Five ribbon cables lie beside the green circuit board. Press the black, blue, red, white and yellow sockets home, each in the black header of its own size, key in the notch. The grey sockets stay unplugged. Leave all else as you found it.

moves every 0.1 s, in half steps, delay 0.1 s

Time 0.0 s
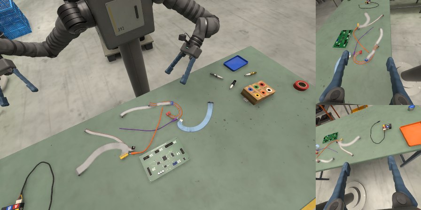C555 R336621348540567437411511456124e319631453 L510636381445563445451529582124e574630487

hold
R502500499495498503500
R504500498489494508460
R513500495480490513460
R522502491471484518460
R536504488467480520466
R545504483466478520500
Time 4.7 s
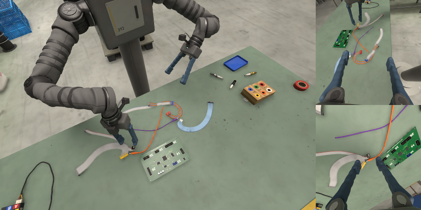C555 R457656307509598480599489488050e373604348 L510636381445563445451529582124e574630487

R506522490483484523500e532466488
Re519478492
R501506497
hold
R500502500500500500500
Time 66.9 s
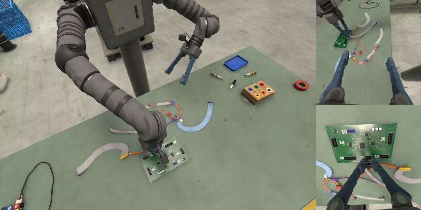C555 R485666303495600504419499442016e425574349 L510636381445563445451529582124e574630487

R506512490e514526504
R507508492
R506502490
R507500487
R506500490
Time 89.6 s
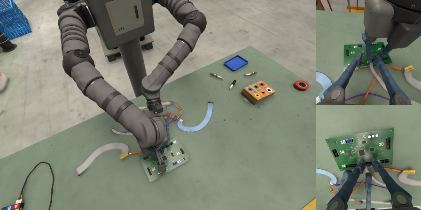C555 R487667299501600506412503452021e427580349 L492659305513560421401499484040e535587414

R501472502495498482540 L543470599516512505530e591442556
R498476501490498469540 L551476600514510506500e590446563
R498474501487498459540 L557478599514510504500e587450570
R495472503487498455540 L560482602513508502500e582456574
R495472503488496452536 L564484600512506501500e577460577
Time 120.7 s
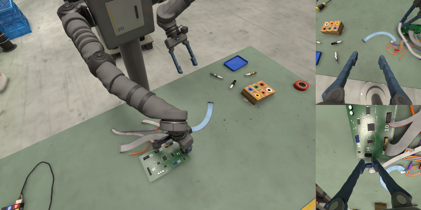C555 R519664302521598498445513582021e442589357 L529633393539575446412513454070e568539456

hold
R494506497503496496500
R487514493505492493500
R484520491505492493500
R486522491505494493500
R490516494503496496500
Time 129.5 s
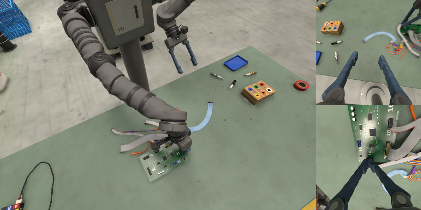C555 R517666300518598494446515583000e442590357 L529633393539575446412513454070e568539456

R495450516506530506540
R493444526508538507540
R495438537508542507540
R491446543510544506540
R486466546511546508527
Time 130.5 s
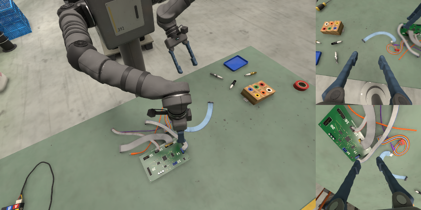C555 R513650314508600498496503600053e433574352 L528633393539575446412513454070e568539456

R483488559509546504500
R483492559509546504500
R483496559506546503500
R483498559506546503500
R483502559505546504500
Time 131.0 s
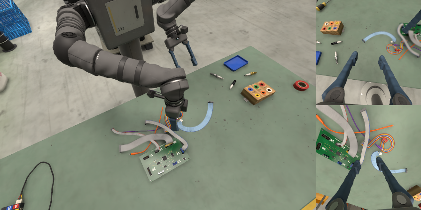C555 R509647327505600500529498596053e428566351 L529633393539575446412513454070e568539456

R484504556504546503500
R485510558504546503500e494464506
R485512553504546503500
R486520550502546504500
R487526548502546504500
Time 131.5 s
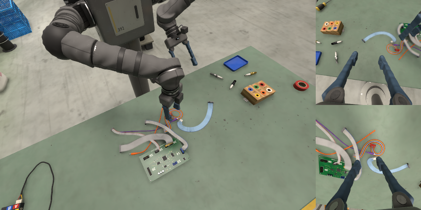C555 R506649339504600501560497580053e425558351 L528633393539575446412513454070e568539456

R489534544500546504500e507496505
R488542538500544504500e509512500
R492546527500540504500e512520498
R494546519500532504500
R497532508499520503500
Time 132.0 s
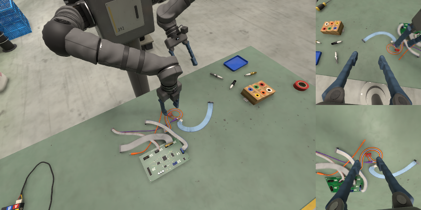C555 R504656348501600500583499556053e426558352 L529633393539575446412513454070e568539456

hold
hold
hold
hold
R500522500505498493479
R502542499509494486500
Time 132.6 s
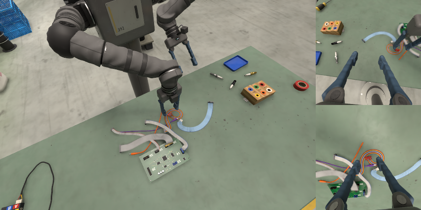C555 R503660349500600500587500548053e428559352 L529633393539575446412513454070e568539456

R500554500509494484500
R502546499507494487500
R501538502
R500532500503498496500
R500522500
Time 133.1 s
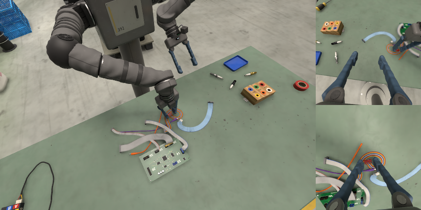C555 R503669349508600505585491551032e423567349 L529633393539575446412513454070e568539456

hold
hold
R500506500500500500488
hold
hold
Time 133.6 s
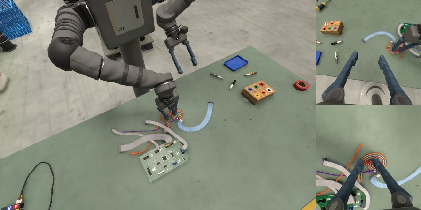C555 R503671349508600505585490552032e423569349 L528633393539575446412513454070e568539456

hold
hold
R501504502500500500493
R501504502500500500504
hold
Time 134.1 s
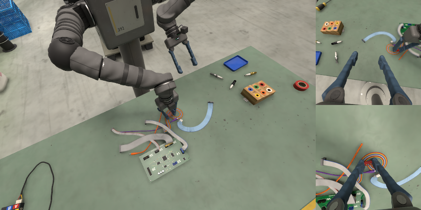C555 R503671348508600505585490552024e423569349 L528633393539575446412513454070e568539456

hold
hold
hold
hold
R501500502502492499500
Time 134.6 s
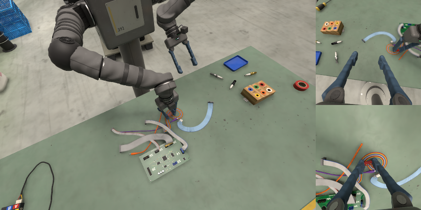C555 R503671348508600505585491552024e424569349 L528633393539575446412513454070e568539456

R504494503502482499500
R504490503502470499500
R505488502499462498500
R505488502499456498500
R507490501500454500500
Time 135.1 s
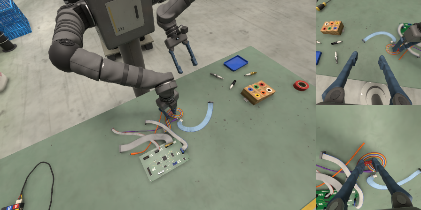C555 R504670349508599507577490563024e423570348 L529633393539575446412513454070e568539456

R508492503500452500500
R509494504500452500500
R509496504500452500500
R512500505500454500500e516512505
R512500505498454501500
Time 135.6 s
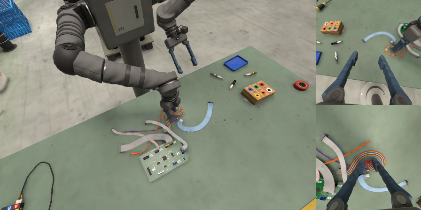C555 R506668350505599509547489588024e424574348 L528633393539575446412513454070e568539456

R514500504498454501500
R514500504500452500500
R514500504500452500500
R514500504500452500500
R514498504499454498500
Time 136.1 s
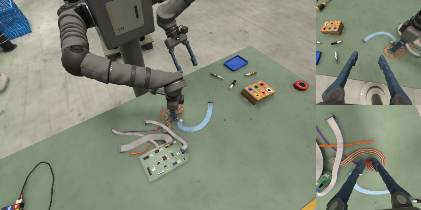C555 R509668350501599510514490598024e428577350 L529633393539575446412513454070e568539456

R514500506500454500500
R516500505500454500500
R516500505500452500500
R516500505500452500500
R516502505500452500500
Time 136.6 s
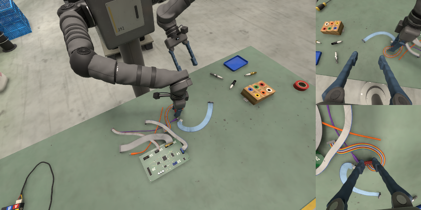C555 R512668351498599510480490597024e432580351 L529633393539575446412513454070e568539456

R517500507499454498500
R516500505497454499500e524506512
R517500507499454498500
R519500506498452501500
R518500504500452500500
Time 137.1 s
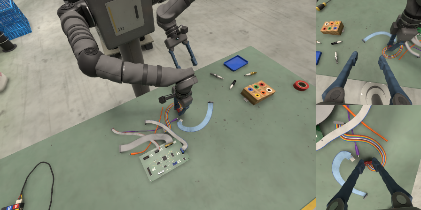C555 R515668353495600508448490585024e437583354 L529633393539575446412513454070e568539456

R519500506500452500500
R518500504500454500500
R519500506500454500500
R518500504500454500500
R516500505499452498500
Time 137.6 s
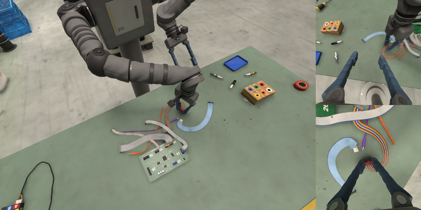C555 R519668354492599507422490561024e442586357 L529633393539575446412513454070e568539456

R517500507499452498500
R516500505497452499500
R519500506500454500500
R518500504500454500500
R518500504500454500500e520504517
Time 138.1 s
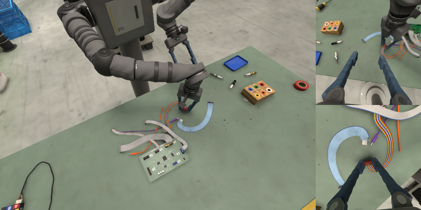C555 R523668355491600503405490531024e446589360 L529633393539575446412513454070e568539456

R516500505498452501500
R516500505498452501500
R515500503500452500500
R515500503500454500500
R514500504499454498500
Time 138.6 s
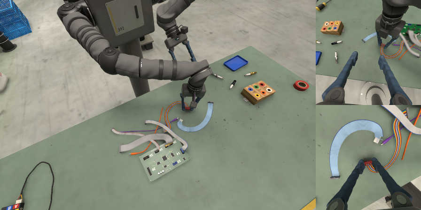C555 R526668356490599500401490499024e451590363 L529633393539575446412513454070e568539456

R514500504499454498500
R515500503499452498500
R515500503500452500500
R514500504500452500500
R511500503500454500500
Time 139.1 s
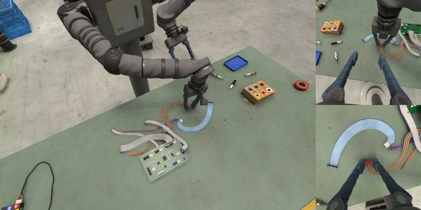C555 R530668356491600496408490462024e452592365 L529633393539575446412513454070e568539456

R510500502500454500500
R510500502500454500500
R510500502500452500500e504500503
R510502502500452500500
R508504503500452500500
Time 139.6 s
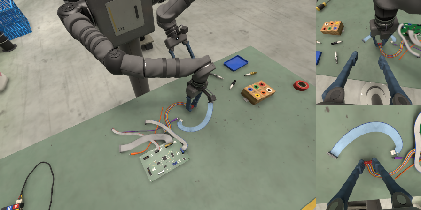C555 R532668357493600494427490433024e453594366 L529633393539575446412513454070e568539456

R507506501500454500500
R504508500500454500500
R504510500500454500500
R504512500499460498500
R503512501500468500517
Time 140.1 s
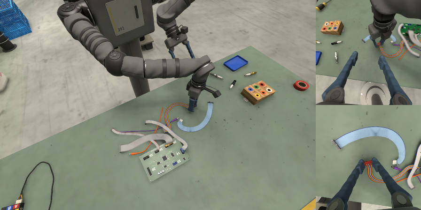C555 R533669357495600491454490412024e453596366 L529633393539575446412513454070e568539456

R502508499500480500500
hold
hold
hold
hold
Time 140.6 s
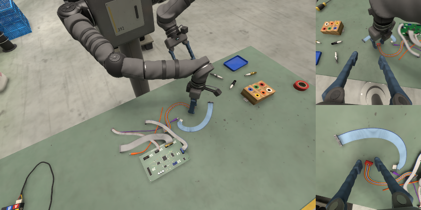C555 R533671357496600491465490407041e453598366 L529633393539575446412513454070e568539456

R500498500
R500486500
R500476500
R500476500
hold
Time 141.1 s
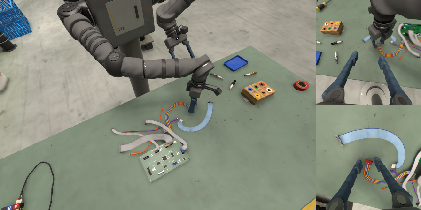C555 R533668357496600491464490407041e453597366 L529633393539575446412513454070e568539456

hold
hold
hold
R501480502500500500530
R502464504
R501464502
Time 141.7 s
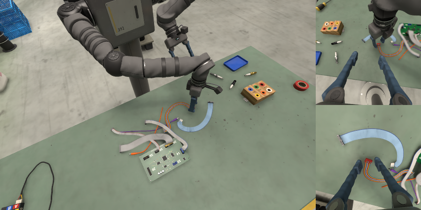C555 R533666357496600491464490407041e452596366 L529633393539575446412513454070e568539456

hold
hold
hold
hold
R501488502496504493500 L501496502509502509500e514498531
R501478502492510484482 L503490505519506519500e531502558
